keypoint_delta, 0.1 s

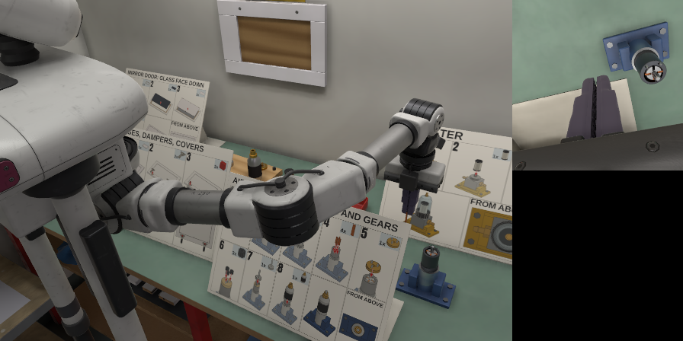R 287 624 760, -1 100 0, 82 1 -57, 2. Base. Camera 1638, -5 55 84, 100 9 0

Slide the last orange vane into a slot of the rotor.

R536507462506500497498499502 B500500500
